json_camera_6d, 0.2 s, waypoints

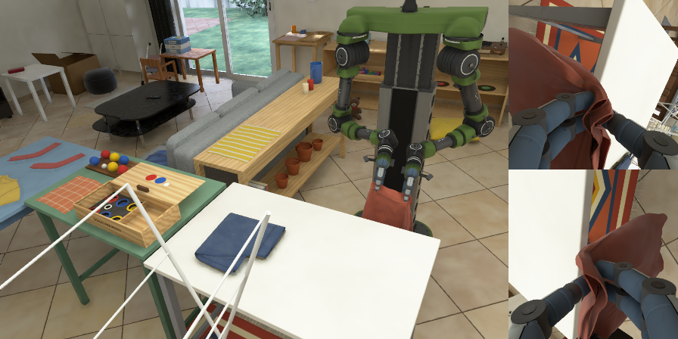R 532 77 1655, -22 97 -2, 29 9 95, 0, tips 0 -6 146, 12 10 148, -12 11 148. L 636 121 1605, -29 94 -18, -27 -26 -93, 0, tips 0 8 145, 12 -8 147, -12 -6 147. Base. Camera 1852, -9 -85 -52
{"right": {"position": [0.532, 0.077, 1.655], "rotation": [-0.930, -0.204, 0.307, 0.294, 0.089, 0.952], "gripper": 0.000, "thumb": [0.000, -0.006, 0.146], "index": [0.012, 0.010, 0.148], "middle": [-0.012, 0.011, 0.148]}, "left": {"position": [0.636, 0.121, 1.605], "rotation": [0.919, 0.221, -0.327, -0.268, -0.257, -0.928], "gripper": 0.000, "thumb": [0.000, 0.008, 0.145], "index": [0.012, -0.008, 0.147], "middle": [-0.012, -0.006, 0.147]}, "base": [0.000, 0.000, 0.000]}

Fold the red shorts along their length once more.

{"right": {"position": [0.532, 0.078, 1.656], "rotation": [-0.930, -0.205, 0.306, 0.293, 0.089, 0.952], "gripper": 0.000, "thumb": [0.000, 0.026, 0.125], "index": [0.012, -0.017, 0.133], "middle": [-0.012, -0.015, 0.134]}, "left": {"position": [0.637, 0.122, 1.605], "rotation": [0.920, 0.219, -0.326, -0.268, -0.257, -0.929], "gripper": 0.000, "thumb": [0.000, -0.022, 0.126], "index": [0.012, 0.017, 0.134], "middle": [-0.012, 0.020, 0.132]}, "base": [0.000, 0.000, 0.000]}
